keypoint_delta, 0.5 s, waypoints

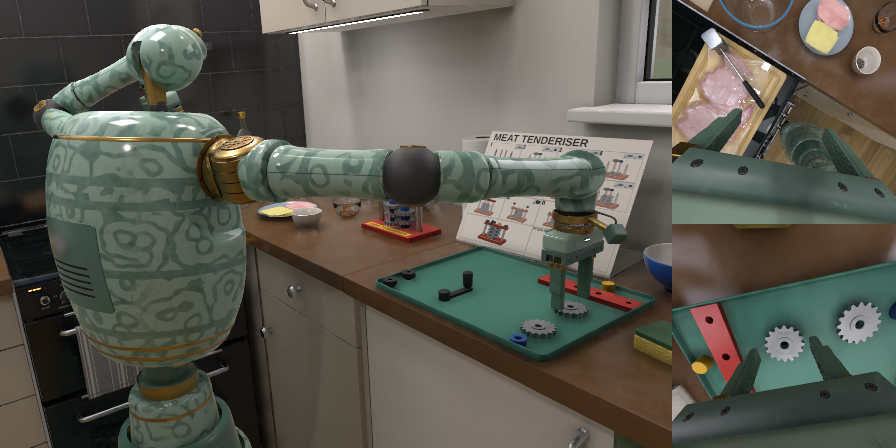R 381 412 907, 0 100 -1, -81 -1 -59, 67. L -452 162 1549, 18 96 23, 78 0 -62, 110. Base. Camera 446, -2 27 96, 100 6 0

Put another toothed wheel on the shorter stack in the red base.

R500516499 L500500500 B500500500
